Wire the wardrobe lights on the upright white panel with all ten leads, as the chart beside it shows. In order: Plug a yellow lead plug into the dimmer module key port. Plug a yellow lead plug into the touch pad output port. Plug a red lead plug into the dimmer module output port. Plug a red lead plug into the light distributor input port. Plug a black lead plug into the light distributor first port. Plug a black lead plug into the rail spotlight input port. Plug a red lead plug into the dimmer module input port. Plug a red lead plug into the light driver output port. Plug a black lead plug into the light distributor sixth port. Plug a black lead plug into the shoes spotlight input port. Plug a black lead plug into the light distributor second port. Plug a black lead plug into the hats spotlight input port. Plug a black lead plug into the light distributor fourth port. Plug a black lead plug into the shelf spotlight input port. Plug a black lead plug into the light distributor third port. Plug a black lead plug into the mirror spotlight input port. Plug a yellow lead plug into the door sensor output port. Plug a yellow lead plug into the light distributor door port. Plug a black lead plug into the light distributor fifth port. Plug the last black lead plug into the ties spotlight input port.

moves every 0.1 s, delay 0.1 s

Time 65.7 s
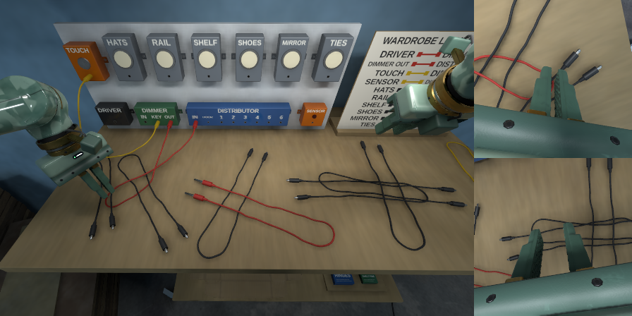C545 R579568335500587550600500500026e631524257 L427600317523596484438501422007e374538267 E500545

L496526490487531490500
L499518494490525493500
L499511496493516496540
L499505498497508498500
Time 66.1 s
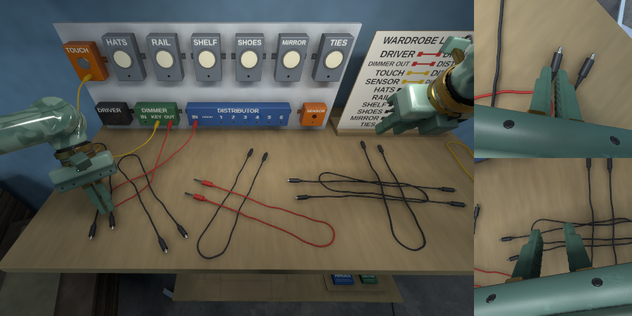C545 R579568335500587550600500500026e631523256 L425610313523588459412501452007e378545273 E500545

hold
hold
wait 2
L500499500500500500480
hold
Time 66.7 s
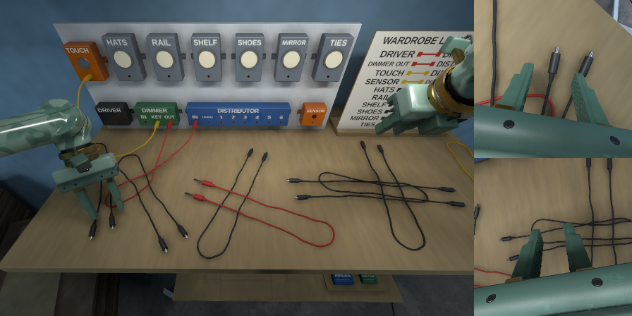C545 R579568335500587550600500500026e631523257 L425611313523587457410501456047e379546275 E500545

hold
hold
L500501499
L501503497499500501500
L501504496
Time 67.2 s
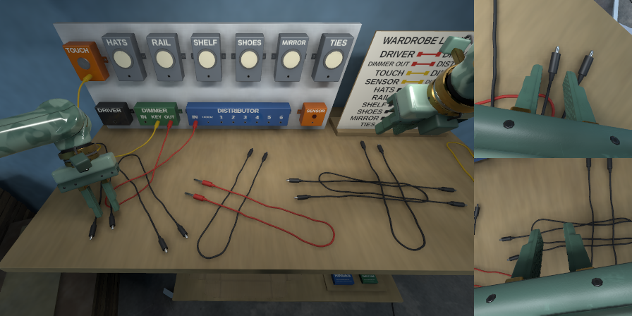C545 R579568335500587550600500500026e631523257 L425611313523587457410501456027e380546275 E500545

L501504497499499500500
L501504497499499500500
L501505497
L502505497
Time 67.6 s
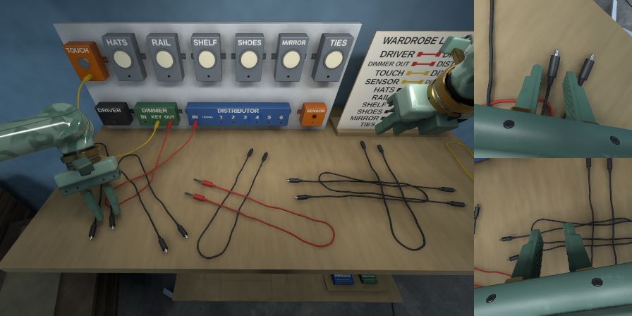C545 R579568335500587550600500500026e631523257 L426613311522587455411500455027e380547275 E500545

L502504496
L502503495
L502503495
L503502496
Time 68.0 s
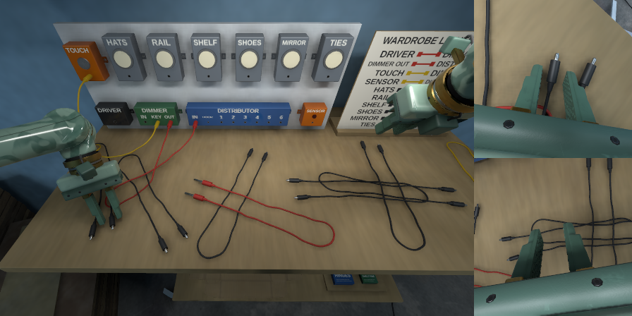C545 R579568335500587550600500500026e631523257 L426615310522587455411500455027e380548275 E500545

L500500500
hold
hold
hold
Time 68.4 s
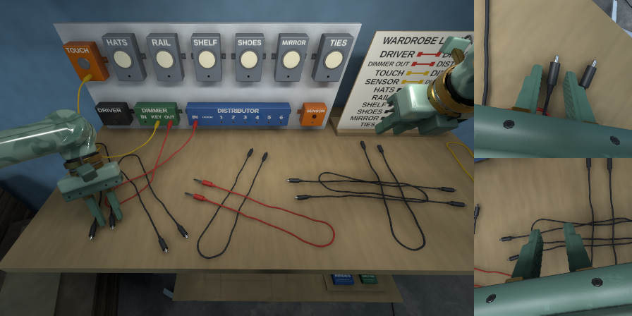C545 R579568335500587550600500500026e631523257 L427615310522587455411500455027e379548275 E500545

hold
hold
L500500500500500500474
hold
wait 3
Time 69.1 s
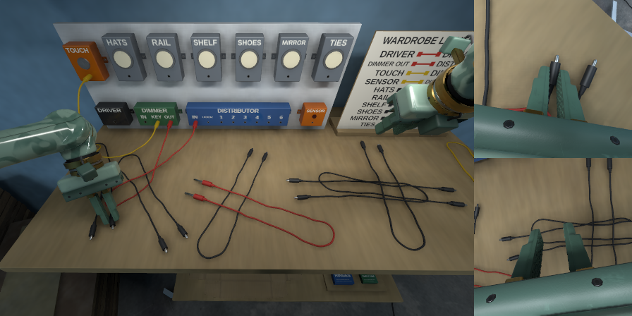C545 R579568335500587550600500500026e631523257 L427615310522586455411500455011e380548275 E500545

hold
L500494499
L501488500
L503477502501498501500
L506469504502496501500
L512465509505488503500
